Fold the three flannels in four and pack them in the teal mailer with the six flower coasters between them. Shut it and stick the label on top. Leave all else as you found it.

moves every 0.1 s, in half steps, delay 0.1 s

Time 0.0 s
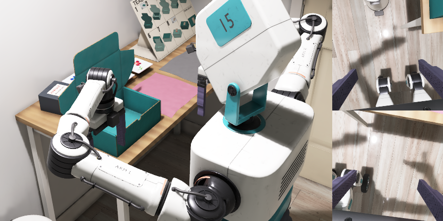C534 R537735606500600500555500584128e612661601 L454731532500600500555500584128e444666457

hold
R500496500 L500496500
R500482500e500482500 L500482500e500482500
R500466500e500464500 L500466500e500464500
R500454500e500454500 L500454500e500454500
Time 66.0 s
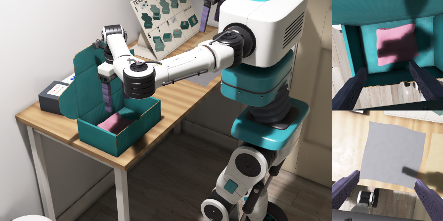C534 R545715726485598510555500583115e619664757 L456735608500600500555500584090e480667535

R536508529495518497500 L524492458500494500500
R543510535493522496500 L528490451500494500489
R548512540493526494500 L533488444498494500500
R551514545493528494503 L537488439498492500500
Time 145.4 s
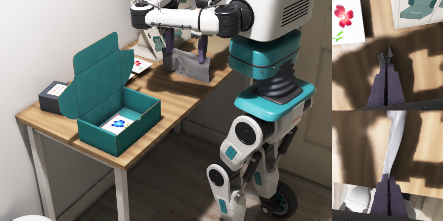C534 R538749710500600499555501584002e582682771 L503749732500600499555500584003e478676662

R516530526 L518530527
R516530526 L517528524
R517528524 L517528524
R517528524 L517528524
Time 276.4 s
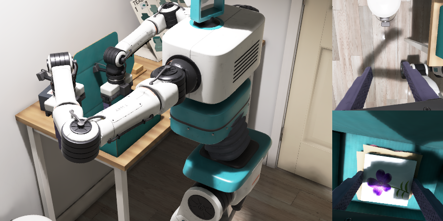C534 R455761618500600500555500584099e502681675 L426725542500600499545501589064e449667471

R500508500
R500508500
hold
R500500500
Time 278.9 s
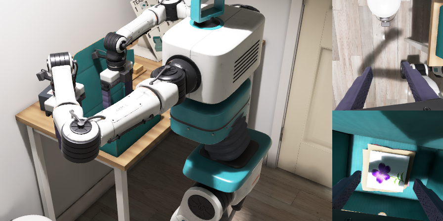C534 R455748618499600500555500584109e503674677 L426725542500600500545501589064e449667471

hold
R508488510500500500487
R515476522500500498469
R522466530
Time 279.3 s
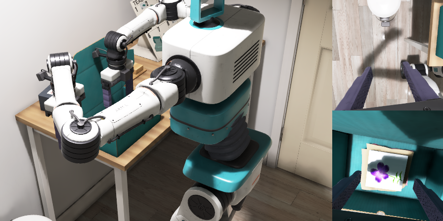C534 R457745621500600500555500584109e504673679 L426725542500600500545501589064e449667471

R527466533500500498466
R531474542500504500500
R535486551500508500500
R542494557500512498500
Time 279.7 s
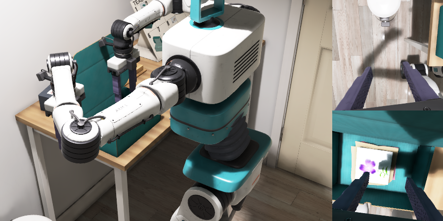C534 R462740628500600500556500583075e509670685 L426725542500600500545501589064e449667471

R547498562500514498500
R550500569500514500500
R551500571500514500500
R554498576500516498500
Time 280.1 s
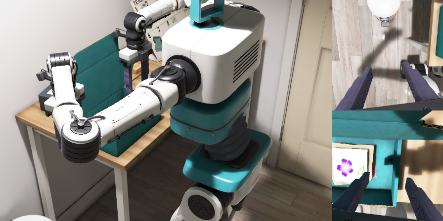C534 R473739643499600500565500576075e522670696 L426725542500600500545500589064e449667471

R556498579500516498500
R556498579500516498500
R556500579500520498500
R549504573500526498500
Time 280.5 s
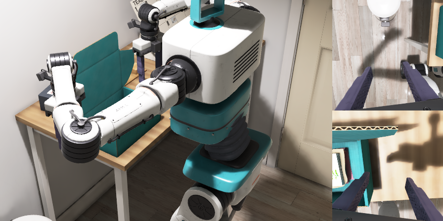C534 R486739662500600500575500566075e547670707 L426725542500600500545500589064e449667471

R542508567500532500500
R540510567500536500500
R540508569502536499500e569494506
R540508569502536499500
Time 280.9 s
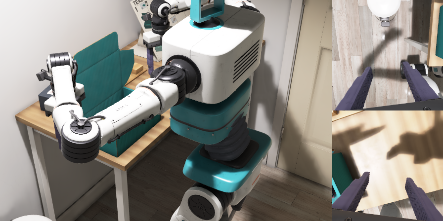C534 R495741677500600500590500544075e563670709 L426725542500600500545501589064e449667471

R540508569500536500500
R542510567500536500500
R542508567500536498500
R540508567500536498500
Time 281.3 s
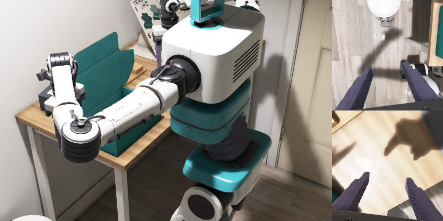C534 R504742692500600500598500518075e577670708 L426725542500600500545501589064e449667471

R538510566502534500500
R538508566502534500500
R539508564500534500500
R535512561500532500500
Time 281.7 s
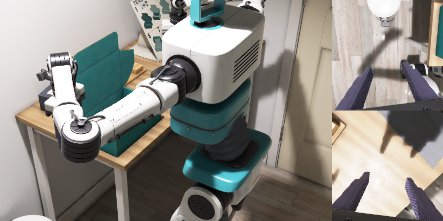C534 R512744705500600500600500495075e585670706 L426725542500600500545501589064e449667471

R533516561502532499500
R532518559502530499500
R530520556500528500500
R529520554500528500500
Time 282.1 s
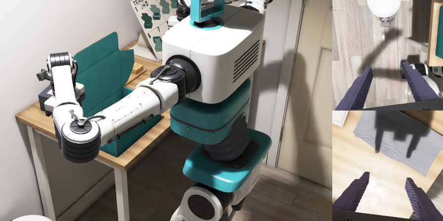C534 R519748718500600500596500472075e591670704 L426725542500600500545501589064e449667471

R527518551500526500500
R524516549502524500500
R522516546502522500500
R521516542502520500500
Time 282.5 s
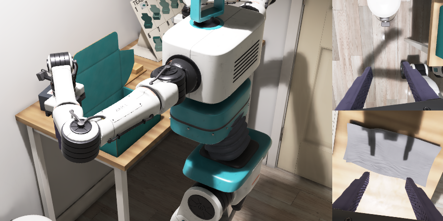C534 R525752730500600500588500452075e594671703 L426725542500600500545501589064e449667471

R519518535500516500500
R515526524500508498500
R510532517
R506522510502500500500
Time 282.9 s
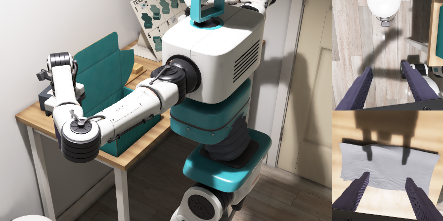C534 R528757736501600500584499445075e593671703 L426725542500600500545501589064e449667471

hold
hold
hold
R500510502
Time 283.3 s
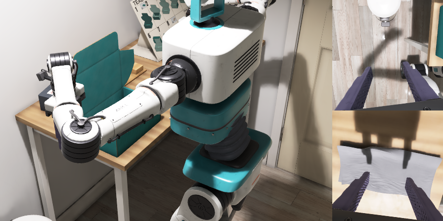C534 R529759736500600500584500445075e593672703 L426725542500600500545501589064e449667471

R500524502
R500534500500502500500
R500538500
R500534500e488500506
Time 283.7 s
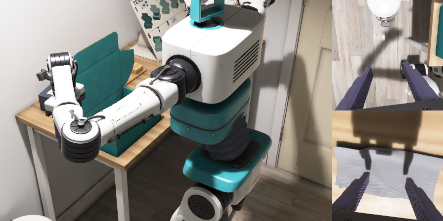C534 R529765737500600500583500445075e592673704 L426725542500600500545501589064e449667471

R502528500
R500514502
hold
hold
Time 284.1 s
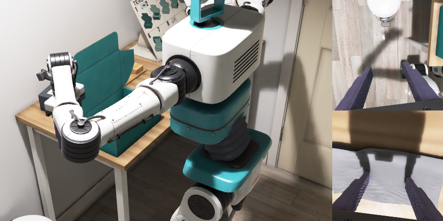C534 R529769737500600500583500445075e590673704 L426725542500600499545501589064e449667471

hold
R500502500
R500506500
R500506500
R500506500
R500506500
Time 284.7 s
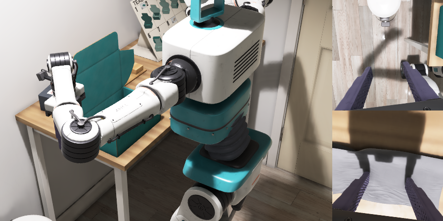C534 R529770737500600500583500445075e590673705 L426725542500600500545501589064e449667471

R500508500
R500508500
R500506500
R502506500498502500490
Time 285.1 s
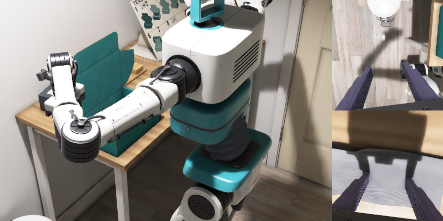C534 R529771737500600500583500445075e590674705 L426725542500600500545501589064e449667471

R502506500498500500490
R502506500500500500490
R502506499500500500494
R502508499
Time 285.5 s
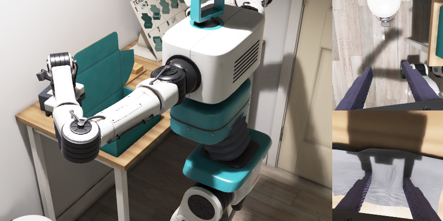C534 R529771737500600500583500444064e590674705 L426725542500600500545501589064e449667471

hold
R502506499500500500490
R502506499500500500490
R500508500500500500497
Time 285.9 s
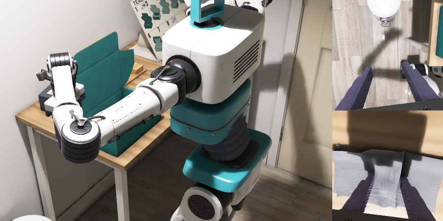C534 R529771737500600500583500444053e590674705 L426725542500600500545501589064e449667471

hold
hold
R502506499
hold
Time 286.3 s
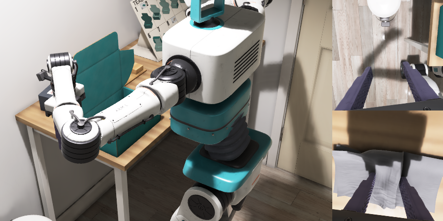C534 R529771737500600500583500444051e589674705 L426725542500600500545501589064e449667471

hold
R502508500500500500490
hold
R500508500500500500497
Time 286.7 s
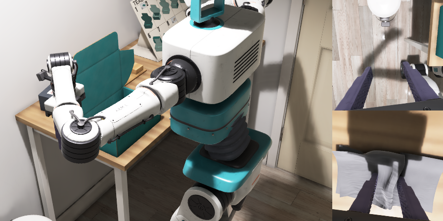C534 R529771737500600500583500444041e590674705 L426725542500600500545501589064e449667471

hold
R502506499500500500490
R502506499500500500490
R502506500500500500497
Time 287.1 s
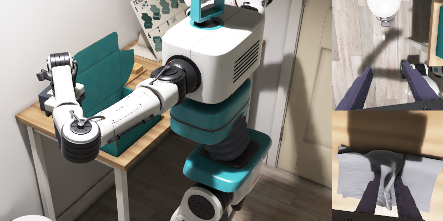C534 R529771737500600500583500444029e590674705 L426725542500600500545501589064e449667471

hold
R500508500498500500490
R500508500498500500490
R502508499500500500497
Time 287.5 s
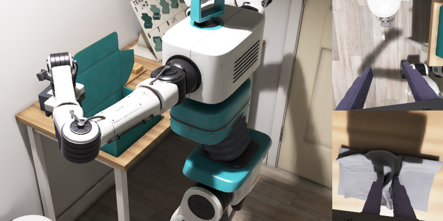C534 R529771737500600500583500444017e589674705 L426725542500600500545501589064e449667471

R502506499
hold
R502508499
hold
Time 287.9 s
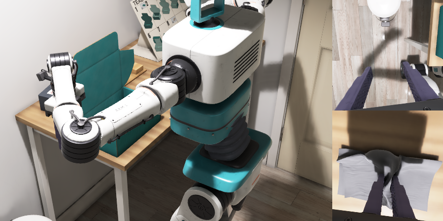C534 R529771737500600500583500444015e590674705 L426725542500600500545501589064e449667471

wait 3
R502506500500500498492
R502504500500500498492
R500504498500500500492
hold
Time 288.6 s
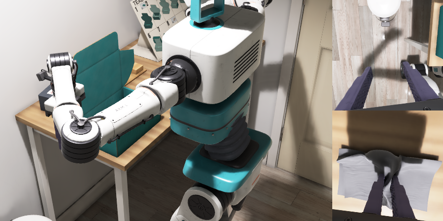C534 R529771737500600500583500444015e589674705 L426725542500600500545501589064e449667471

R502504500
R502504500498500500495
hold
hold
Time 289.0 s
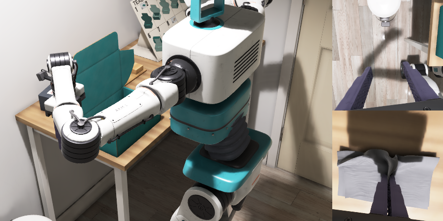C534 R529771737500600500583500444002e589674705 L426725542500600500545501589064e449667471

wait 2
R502496499
R502486499
R502474500
R500468500
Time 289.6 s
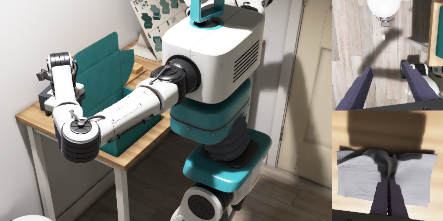C534 R529769737500600500583500444002e591673704 L426725542500600499545501589064e449667471

R500468500
R500470500
R500474498
R500478498
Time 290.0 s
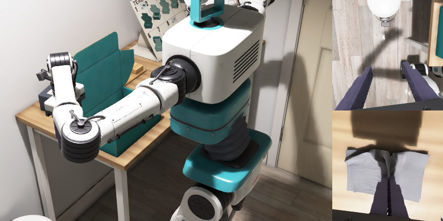C534 R529762737500600500583500444002e593672704 L426725542500600499545501589064e449667471

R500488500
hold
hold
R500500500
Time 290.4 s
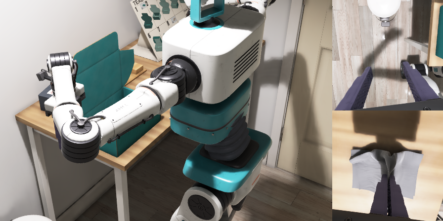C534 R529760737500600500583500444002e593671704 L426725542500600499545501589064e449667471

R500498500
R500490500
R500480500
R500472500
R500470500
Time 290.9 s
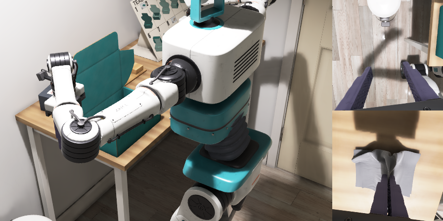C534 R529756736500600500583500444002e594671703 L426725542500600499545501589064e449667471

R498466500500498498500
R500464498500498498500
R500462498
R500460500
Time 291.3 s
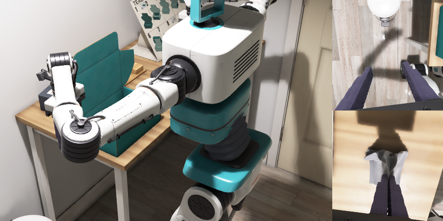C534 R529749736501600500584500445002e595670703 L426725542500600499545501589064e449667471

R498458500
R498456500
R500454498
R499454498500496500500
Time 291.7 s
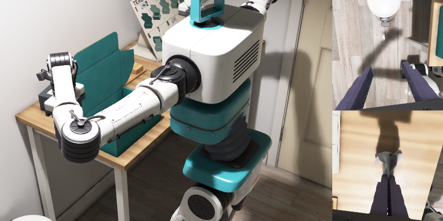C534 R529740736501600500583499445002e595669703 L426725542500600499545501589064e449667471

R493464486500488500500
R486474472500478500500
R483476465500474500500
R481476465500474500500
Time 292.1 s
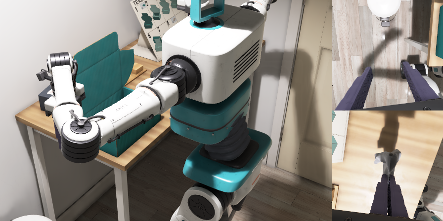C534 R526732731500600501590500457002e596668702 L426725542500600499545501589064e449667471

R481478465500472500500
R482478463498470500500
R480476463498470500500
R478474460500470500500
